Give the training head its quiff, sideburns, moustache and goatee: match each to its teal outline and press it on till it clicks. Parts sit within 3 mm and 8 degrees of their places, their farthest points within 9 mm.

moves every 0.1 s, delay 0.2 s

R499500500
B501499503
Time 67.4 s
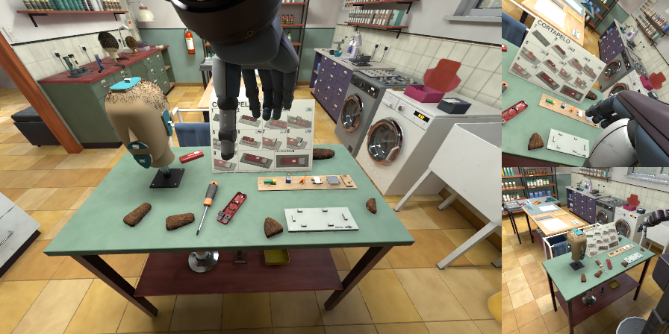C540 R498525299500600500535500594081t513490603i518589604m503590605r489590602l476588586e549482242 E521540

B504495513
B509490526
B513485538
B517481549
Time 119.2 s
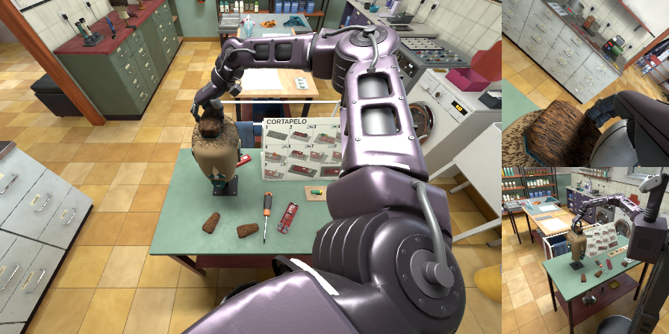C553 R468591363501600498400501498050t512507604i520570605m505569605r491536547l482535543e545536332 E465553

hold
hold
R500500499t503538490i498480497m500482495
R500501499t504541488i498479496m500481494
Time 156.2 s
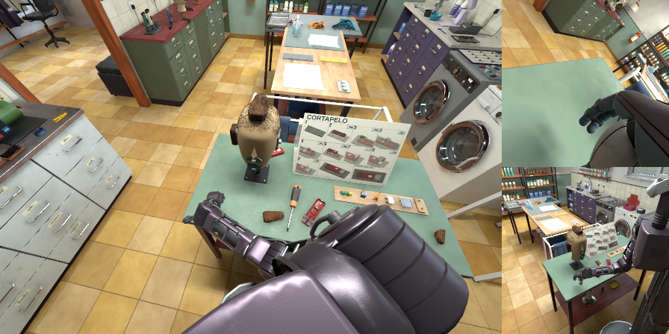C553 R463679335511599509489492599050t513508604i520571605m506570605r492533556l482533550e517625270 E465553

B463451516
B465454515
B468458514
B472462513
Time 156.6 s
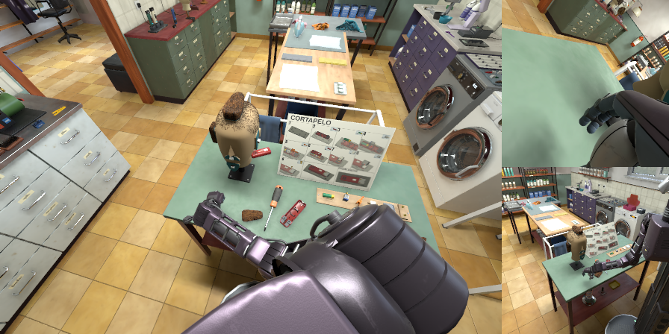C553 R462679335510599509489492599050t513508604i520571605m506570605r492533556l482533550e516625270 E465553

B474466511
B478471510
B482476508
B486482506
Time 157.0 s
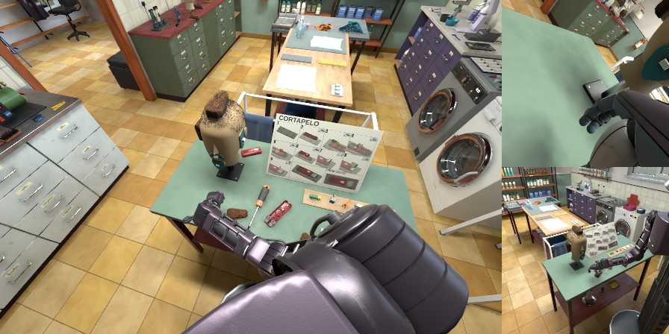C553 R462679335510599509489492599050t513508604i520571605m506570605r492533556l482533550e516625270 E465553

B489487504
B494492503
hold
hold
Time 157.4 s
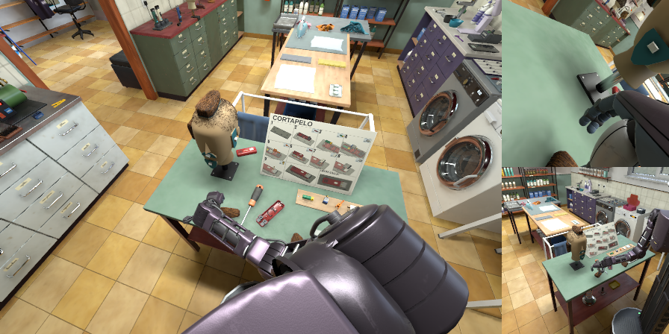C553 R462678335510599509489492599050t513508604i520571605m506570605r492533556l482533550e516625270 E465553

R506507500498502502500t500498500i500502500m500502500
R516512499497504505500t500494500i500505500m500506500e517502501
R525509496495506507500i500505500e527503502
R527503495494506508500e529502500
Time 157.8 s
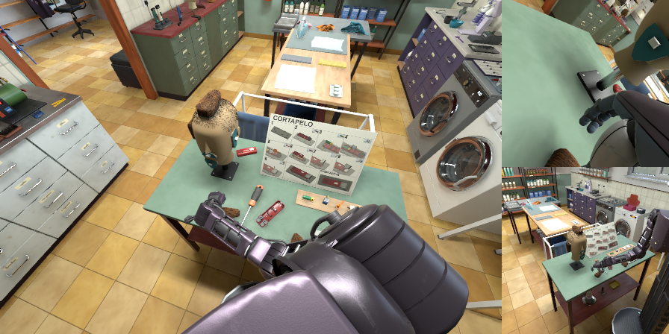C553 R466681335508599506492494600054t513506604i520573605m506572605r492533556l482533550e520626270 E465553

R518506496495504506500e521501503
R507511498e511499508
R500510499e504499507
Re501499503
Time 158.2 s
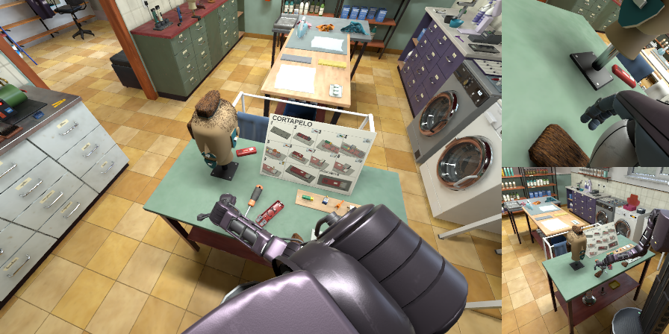C553 R472684333500600500498500600061t513502604i520576605m506576605r492533556l482533550e528626272 E465553

hold
hold
R500504499500501500500
R500509500t500504500i500496500m500496500e500499505
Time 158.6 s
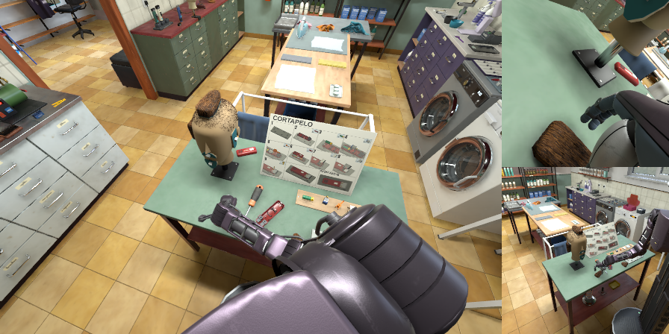C553 R473685333500600500498500600061t513502604i520576605m506576605r492533556l482533550e529626272 E465553

R500512500500501500500t500509500i500497500r500500499e501499508
R500512500t500504500i500496500r500501500e501499508
R500511499t500510500i500496500m500496499r500500499e500499507
R500508499t500498500i500499500m500499500r500500501e500498506
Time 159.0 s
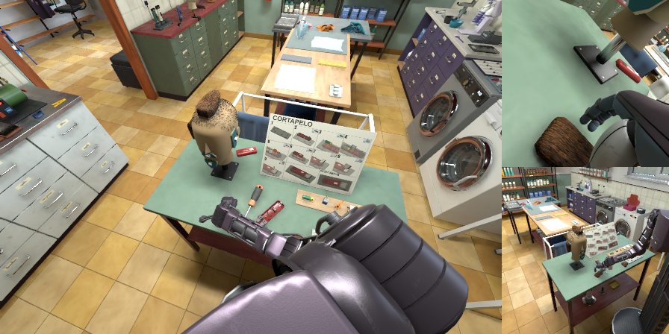C553 R473689333500600500500500600052t513508604i520573605m506572605r492534555l482533550e528626275 E465553

R499505499e500499504
R499503499
Rt500498500m500501500
R500500500
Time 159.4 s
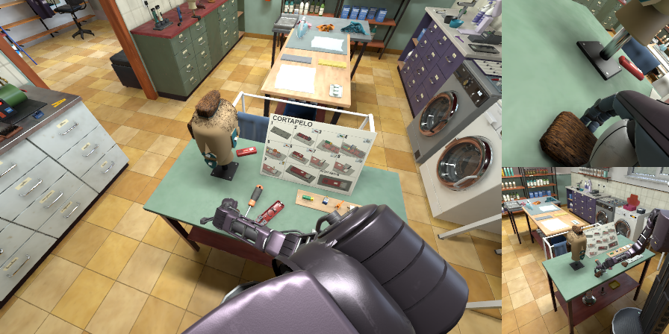C553 R473692333500600500500500600052t513507604i520572605m506571605r492534556l482533550e528625276 E465553

Rt500505500i500495500m500495500r500500499
hold
Rt500505500m500495500
Rt500505500i500495500m500495500
Rt500504500i500495500m500495500
